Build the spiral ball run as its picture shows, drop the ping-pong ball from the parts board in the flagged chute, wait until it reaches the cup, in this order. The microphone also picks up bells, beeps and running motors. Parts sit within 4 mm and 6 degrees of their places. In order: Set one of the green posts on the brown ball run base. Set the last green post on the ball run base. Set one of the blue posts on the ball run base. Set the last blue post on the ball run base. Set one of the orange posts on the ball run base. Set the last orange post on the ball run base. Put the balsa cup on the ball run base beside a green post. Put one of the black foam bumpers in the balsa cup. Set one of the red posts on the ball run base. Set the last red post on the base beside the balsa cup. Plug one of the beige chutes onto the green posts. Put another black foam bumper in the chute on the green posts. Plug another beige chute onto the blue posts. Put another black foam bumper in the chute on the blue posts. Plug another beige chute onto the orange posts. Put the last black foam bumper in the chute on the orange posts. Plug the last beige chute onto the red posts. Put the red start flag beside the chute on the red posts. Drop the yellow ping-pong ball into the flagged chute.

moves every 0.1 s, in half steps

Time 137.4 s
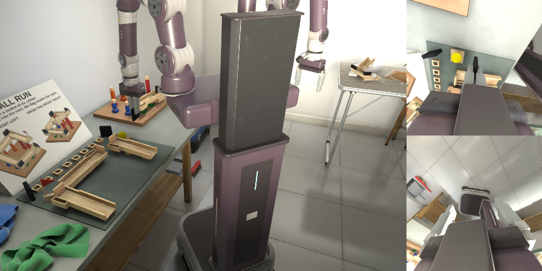C532 R616623547500600500570500428094e595501534 L428640524499600498594500467007e445516509

L499480613504504498500
L499480613504504498500
L498480615501506498500
L497484614
L497498606503504500500
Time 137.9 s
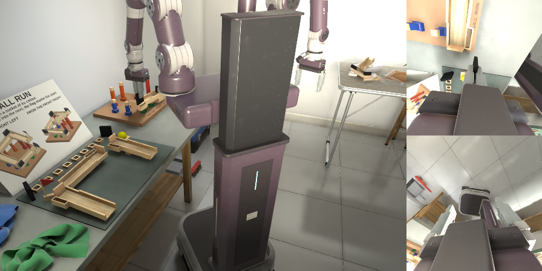C532 R616623548500600500570500428094e595501534 L427635553500600499593500464007e448519522

L498516588
L499536549503502500500
L499542519
L499526502
hold
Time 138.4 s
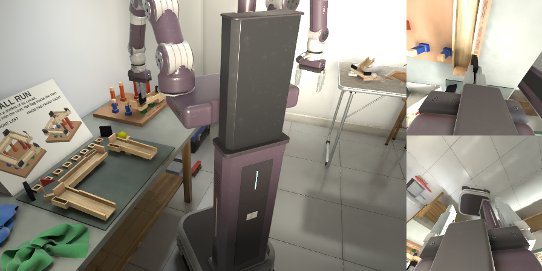C532 R616623548500600499570500428094e595501534 L427642565500600500593500462007e447527530

hold
L501500498
L500502500
L496504502
L493504503
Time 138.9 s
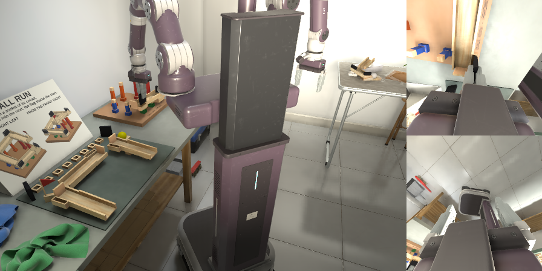C532 R616623548500600499570500428094e595501534 L427643565500600500593500462007e447528531

L496508502
L500510500
L501510498
L498510499
L498510499
